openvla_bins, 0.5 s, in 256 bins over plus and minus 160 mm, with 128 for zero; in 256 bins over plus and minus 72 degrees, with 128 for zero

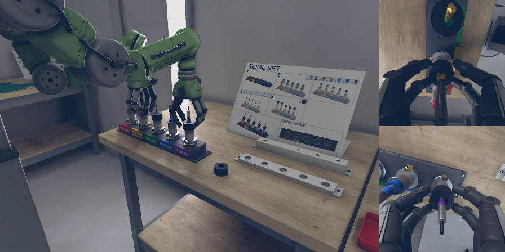R -2 -11 844, 4 92 38, 90 13 -41, 35, tips 18 -25 146, 18 25 146, -18 25 146, -18 -25 146. L -186 -66 997, 4 92 38, -61 32 -72, 34, tips 18 25 147, 18 -25 146, -18 -25 146, -18 25 146. Base. Camera 425, -4 -92 -38

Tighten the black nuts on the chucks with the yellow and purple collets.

128 128 128 126 90 112 12 128 137 126 128 115 124 128 115 124 128 141 125 128 128 128 126 90 113 10 128 118 125 128 142 124 128 141 124 128 114 124 128 128 128
